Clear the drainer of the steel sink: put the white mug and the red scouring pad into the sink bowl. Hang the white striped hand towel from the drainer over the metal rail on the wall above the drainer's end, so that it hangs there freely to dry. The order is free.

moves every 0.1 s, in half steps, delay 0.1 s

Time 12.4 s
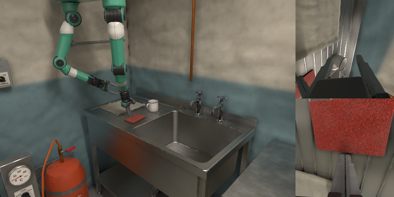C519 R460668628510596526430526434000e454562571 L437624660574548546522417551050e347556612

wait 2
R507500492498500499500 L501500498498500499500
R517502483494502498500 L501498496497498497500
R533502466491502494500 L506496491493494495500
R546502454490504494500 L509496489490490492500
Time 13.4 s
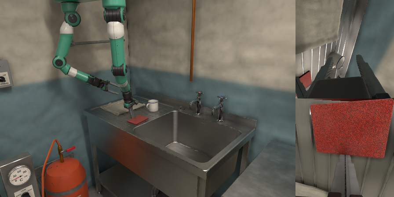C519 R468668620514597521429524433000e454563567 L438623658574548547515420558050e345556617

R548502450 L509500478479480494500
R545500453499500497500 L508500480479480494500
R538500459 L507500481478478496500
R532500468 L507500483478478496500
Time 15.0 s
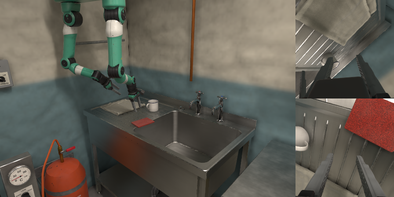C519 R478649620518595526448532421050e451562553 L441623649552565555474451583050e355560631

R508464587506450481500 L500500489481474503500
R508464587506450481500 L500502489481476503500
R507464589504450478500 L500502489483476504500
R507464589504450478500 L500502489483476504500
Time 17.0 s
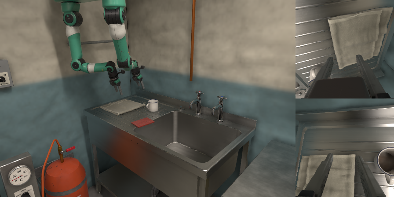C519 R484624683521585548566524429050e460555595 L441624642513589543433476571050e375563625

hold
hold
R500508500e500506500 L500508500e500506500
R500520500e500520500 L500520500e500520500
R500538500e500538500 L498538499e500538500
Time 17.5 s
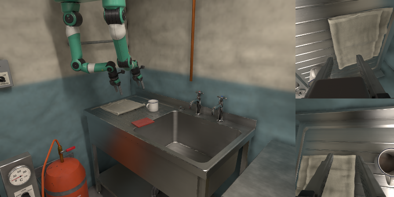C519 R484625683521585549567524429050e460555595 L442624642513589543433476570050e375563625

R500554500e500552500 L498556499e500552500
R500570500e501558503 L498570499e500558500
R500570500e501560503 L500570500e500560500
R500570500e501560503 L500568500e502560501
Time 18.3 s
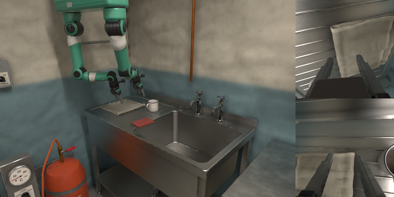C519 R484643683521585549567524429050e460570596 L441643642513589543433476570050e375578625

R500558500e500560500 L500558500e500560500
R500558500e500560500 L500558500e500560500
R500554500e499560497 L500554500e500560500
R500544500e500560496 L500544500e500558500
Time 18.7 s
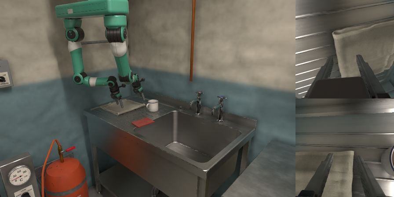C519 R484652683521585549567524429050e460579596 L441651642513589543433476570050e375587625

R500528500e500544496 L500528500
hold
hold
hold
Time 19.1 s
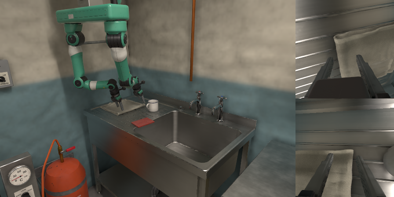C519 R484656683521585549567524429050e460587595 L441656642513589543433476570050e375595625

hold
R500516500498500499500 L498518499
R501532503496500499500 L496534499496500499500
R504554501491500496500 L494554498493500495500
R504564501485500494500 L494564498488500493500
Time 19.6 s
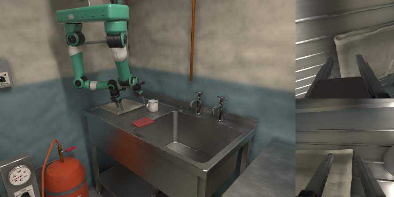C519 R484658683521585548567523429050e460587596 L441658642513590542433476571050e375595625

R503556499483500493500 L496556499487500490500
R500542496485498494500 L499542497486500492500
L499524497
hold
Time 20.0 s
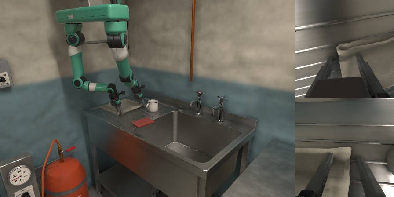C519 R485666683524588542567516428050e461581605 L441666642517591537432483572050e373595625

hold
R500508496500500500460 L501508498500500500460
R500508496500500500460 L501508498500500500460
R500508496499500502460 L501506498502500501460
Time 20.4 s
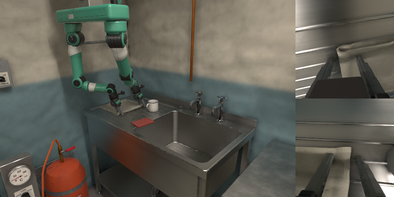C519 R485667683525588540568513428050e461580607 L441667642518592535432486572049e372595625

R496508499501500503460 L494504504501500503463
R492506503501500503490
R502506494499500502492
R501508492 L499506497
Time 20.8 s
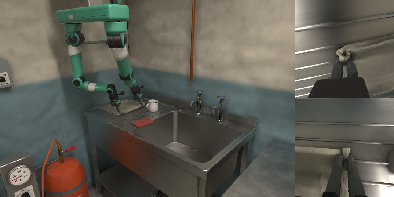C519 R484667683525588540568514428008e461580607 L441667642518592535432486572008e372595625

R500506496499500502493
hold
hold
hold
hold
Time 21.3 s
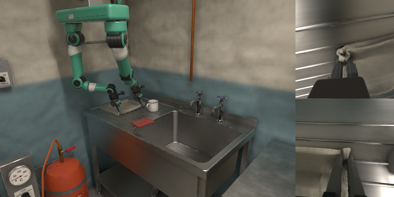C519 R485667683524588541568514428009e461580607 L441667642518592535432486572008e372595625

hold
R501506492498500499500
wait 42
R499500497502500501500 L496498500504502501500
R494488504505502504500 L493486508507502503500
R487466516514502508500 L484464519516502509500
R477438532523502512500 L476436533525502512500
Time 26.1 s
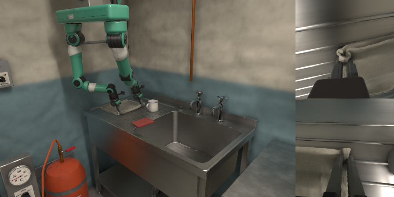C519 R484667683524588541568515428009e461581606 L441667642518592536432485572007e372595625

R472422538529502514500 L474422539531502515500
R473426534529502514500 L474426537529502514500
R480444524522502511500 L480444529523502512500
R490466515 L487466516514500508500
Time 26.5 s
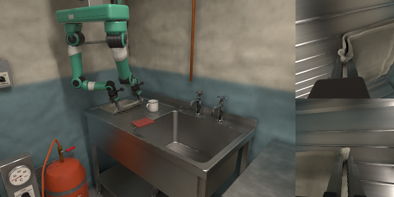C519 R481657688520583552566528430008e460585600 L437657647513587547435472570007e370595625

hold
hold
R500498500502500501500
R500500500
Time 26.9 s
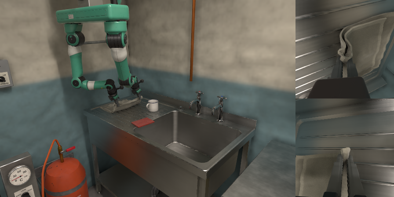C519 R480653690518581556564534431008e459586598 L436653649511584553436465568007e370595625

hold
R494496509504500501500 L494496509502500501500
R483486521507500505500 L487486523507502505500
R465466544514500512500 L469466544515502510500
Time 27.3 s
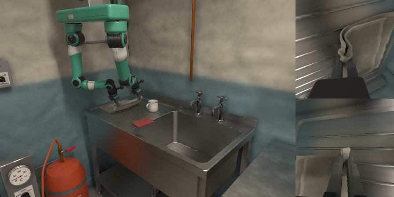C519 R479653690517581557564534431008e459586597 L435653649510584553436465568007e370595625

R446444571522500520500 L450446570526502517500
R430424588528498526500 L436424589534502522500
R421408600531498530500 L427410600538502528500
R419398599532498532500 L423396601539502531500
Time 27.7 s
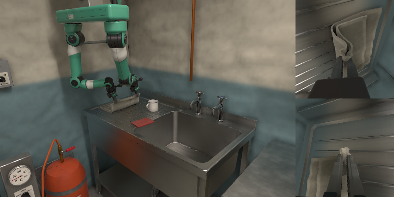C519 R473646699511576564561545435008e459585600 L430646657506579560439455565007e367594626

R421386595534498533500 L423386596540500533500
R424378588533498535500 L426376589538498535500
R429370579533498535500 L429370581537496536500
R432364572532496534500 L433364575535494536500
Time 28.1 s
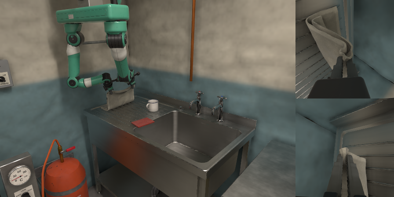C519 R461630713499565576552565445008e457581606 L419630672495566575449434555007e363594625

R436360569532496534500 L436362569533492537500
R439358562532496534500 L440356562533490537500
R442354559532494534500 L445352557533490537500
R450350549532494534500 L449346551533488537500
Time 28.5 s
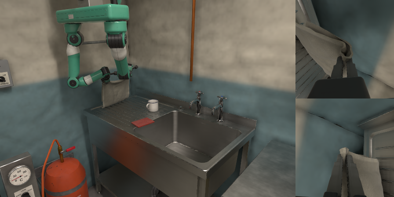C519 R451609724488550585540581458008e456578610 L409609683482551584461418541007e364594623

R457344543532492534500 L457342543531488536500
R469340533532492534500 L468338532531484536500
R478336522533490535500 L478334522529482535500
R488336513533488535500 L489332511530480533500
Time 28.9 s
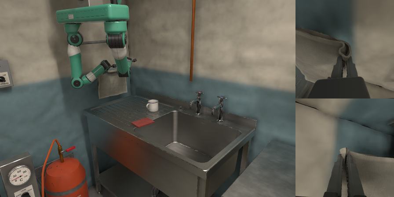C519 R444586731477533592526593473008e456575614 L402586690470533590475407526007e371595624

R497334503532488534500 L497332503528478533500
R503334497530486532500 L501332496529478531500
R505334493529486529500 L505332493527478530500
R505336493528486526500 L505330493526480528500
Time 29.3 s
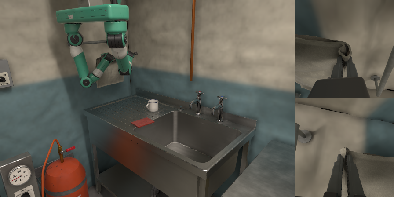C519 R443561733468513594510599490008e459572617 L401561692457514589489401510007e387594627

R504336495524488525500 L504330495526482526500
R501336498522488522500 L501330498524484525500
R497336501519490518500 L498330499525486523500
R496338505516490515500 L497330503525488523500
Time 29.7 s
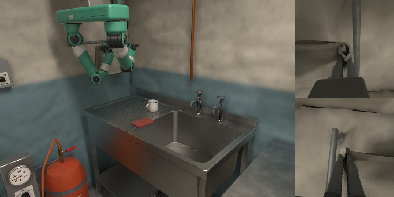C519 R444537732461495592497600504008e462567621 L402537691448497585501400498006e405589631

R493338506513490512500 L494332504526488521500
R493340508511490509500 L493336506524490520500
R490340509511492509500 L493338508524492520500
R489340511511492509500 L492338510524492520500
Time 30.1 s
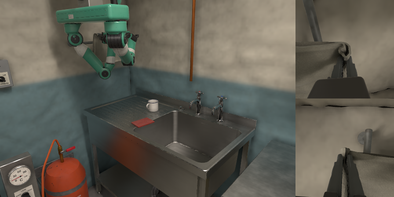C519 R443512733457486589490599511007e464556628 L401512692443482580512402487006e420580636

R487340512511494509500 L489340511522492520500
R479352520510496508500 L482350519521492517500
R468370532506500507500 L468368530516494513500
R453402548502506505500 L453396548
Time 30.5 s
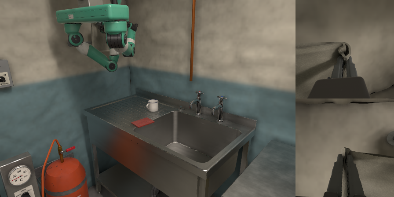C519 R441488735454479586485598516007e464540635 L399489694442469575522405477006e431568644

R440438564499512504500 L439430562506496502500
R434478568496516500500 L435470566499498497500
R435514566494518498500 L435510565493498491500
R448552550491514494500 L449548551488498487500
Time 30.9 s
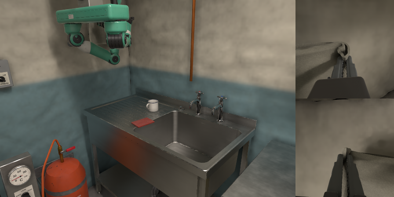C519 R433476743458478588483597517007e458524638 L391476702441464572525407474006e432558658

R468590530490510492500 L470586531485498483500
R489616511487504488500 L491614511483496483500
R503632497486500488500 L503630497481496482500
R512632487486496488500 L511632489480496479500
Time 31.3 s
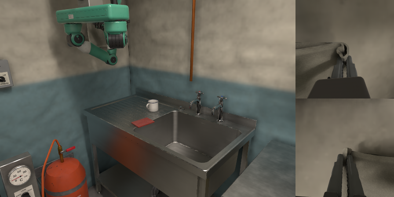C519 R427486749463483591488598513007e452524638 L385486708438473574519404480006e426562662

R515626484486496486500 L513626484480496479500
R516620481488494487500 L516620483482496480500
R518614481488496487500 L516612481481496482500
R517602483489496489500 L514600482483498484500
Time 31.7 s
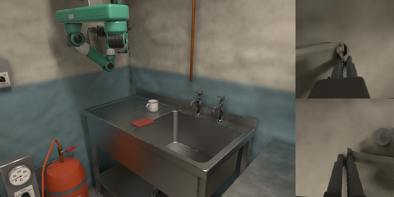C519 R429505747461492592494600506007e454537636 L387505706435486575509401490006e421572654

R514582486490496492500 L512580486486498488500
R508556490 L508556490489500489500
R505532493495498496500 L504532495
L503514497497500497500
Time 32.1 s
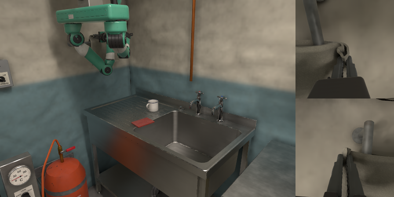C519 R431519745458499591499600501007e456546634 L389518704433497575502400498006e418578648

hold
L500502500
hold
hold
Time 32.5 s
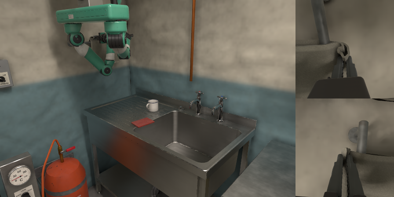C519 R432521745458501591500600500007e456546633 L389520703433499575501400499006e417578648

hold
hold
hold
hold
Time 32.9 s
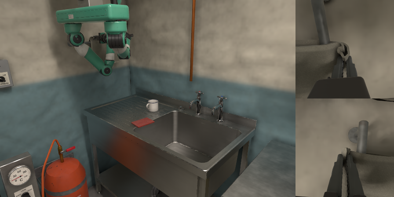C519 R432521745458501591500600499007e456546633 L389520704433499575501400499006e417578648

hold
hold
hold
hold
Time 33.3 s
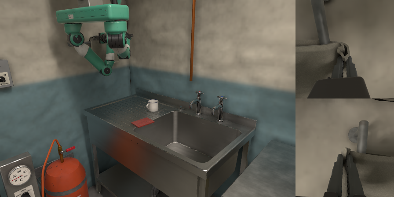C519 R432521745458501591500600500007e456546633 L389520704433498575501400499006e417578648

hold
R500500500500500500515 L500500500500500500516
hold
hold
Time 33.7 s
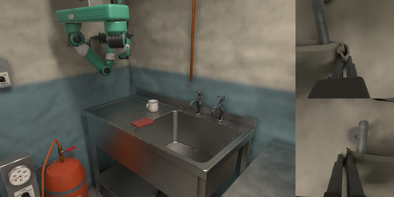C519 R432521745458501591500600500008e456546633 L389520704433498575501400499006e417578648

hold
hold
hold
R503500497502500501500 L503500497
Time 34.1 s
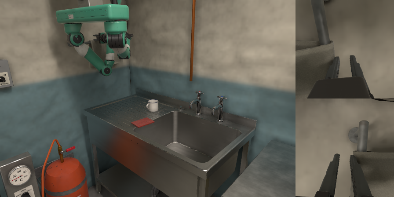C519 R432521745458501591500600500022e456546633 L389520704433498575501400499022e417578648

R511500489503498503500 L506500490
R532500474508500507500 L519500473
R559504455514500514500 L533500451
R586518446516508519514 L549504438497502503528
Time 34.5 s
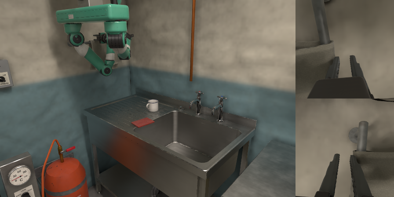C519 R433521743458499591499600501022e457548633 L390520702433498575501400499022e418578647

R611538450513520520500 L560512438491506507500
R625558462510532519500 L564522459483514515500
R634574476504542517500 L560532490477520521500
R637582480503550514500 L555542518470524527500
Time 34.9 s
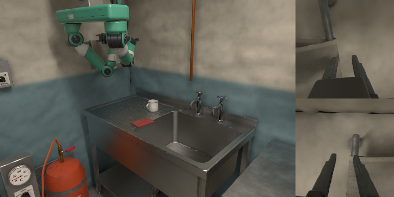C519 R447525736465489593490599508036e462561625 L398522694436499577504400502037e421578639

R640584474504554510500 L550548535467528530500
R640582462508556507500 L547554543466528532500
R639576444511556504500 L546558542466530532500
R630568423517554500500 L546560542466530532500
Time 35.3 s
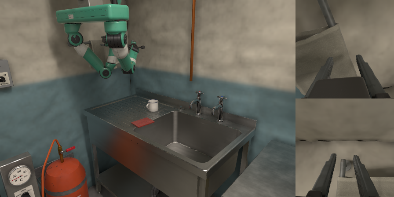C519 R468538732492485599486598513036e464572616 L406528697446503584520403516050e418581637

R619560401524550494500 L543562537466530532500
R593552380531542487500 L542564534465530533500
R563544364534532479500 L542566530467532534500
R529536363531520476500 L539562526470530531500
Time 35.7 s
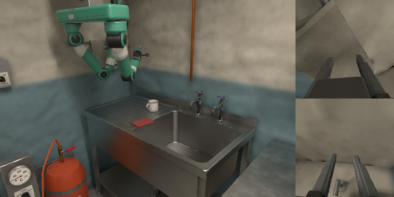C519 R487547719518475595493596526036e463582603 L413537703458510590539412528050e414584637

R498530381525508476500 L533556520474526526500
R478524400520498476500 L526548515478522522500
R461524415516490476500 L523544512479520520500
R437532414511480472500 L526550510478522523500
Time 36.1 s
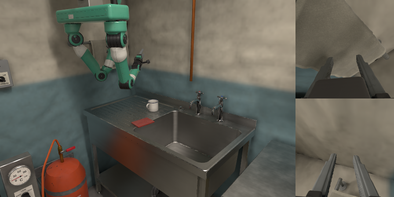C519 R490552700522459589507591540036e461591587 L418546706469518593556424533050e410586637

R412544407506472470500 L529560509474526526500
R394560404499466470500 L531568508471528529500
R381572405493462469500 L533574505470532531500
R377582410487458473500 L532578502468532532500
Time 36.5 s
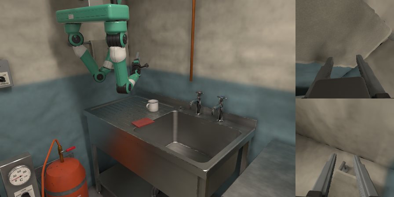C519 R479558686505454588515588545036e457594574 L422555708478526594570437534050e406588636

R378588412480456475500 L531580497468534532500
R384596414474456479500 L528580494468534532500
R387602416469458481500 L527580492470536531500
R394606416465460484500 L525580486470536531500
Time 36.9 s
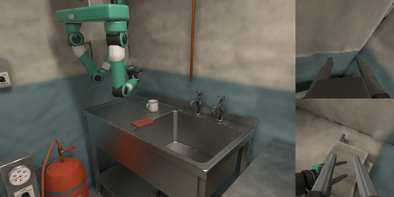C519 R460571673480462590518589541036e453595559 L427566708488538592584456530050e402589636

R398608416463462485500 L523582481471536529500
R405610414458462487500 L522582478471536529500
R413610411457464489500 L519582475469538529500
R420608410454468490500 L518580471469538529500
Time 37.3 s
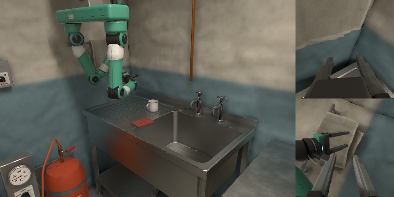C519 R444587660460482590518594527036e448593548 L431579706497550586595474518050e397591634

R426606406452470491500 L515580467470538527500
R433604404451474493500 L513578462470538527500
R439602400449474492500 L509576461472538526500
R446598399448478494500 L509564463477534521500
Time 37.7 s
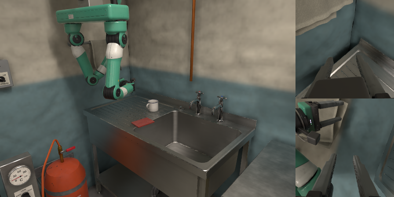C519 R433603647446505584519598507036e444591539 L433591701505563577599490502050e392593633

R452592399450480495500 L504550469481528516500
R460576411457484495500 L504532480
R471558428465488497500 L500516489491510505500
R482536454477492497500
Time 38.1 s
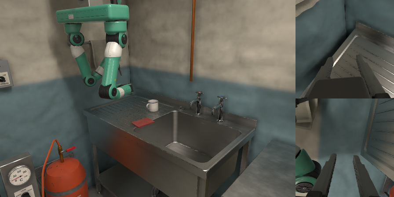C519 R425617631438527573522596484036e440587532 L434600696510572569599500486050e389593632

R491520475
L500500500500500500500
hold
hold
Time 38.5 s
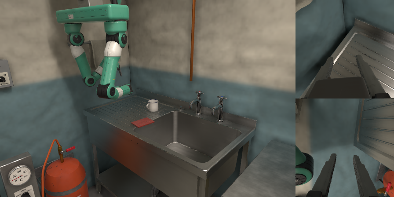C519 R422622626436534568524594475036e438586530 L434600696510573567599500484050e389593632

hold
B500498500
B501492500
B503482500
B506470500
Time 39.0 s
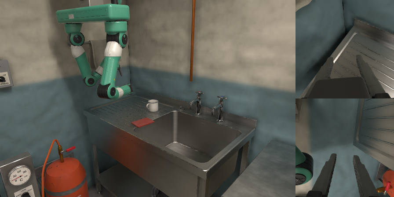C519 R424622625435534568524594475036e439586530 L435600695510573567599500485050e390594631

B508460500
B509451500
L503500499 B510443500
B511437500
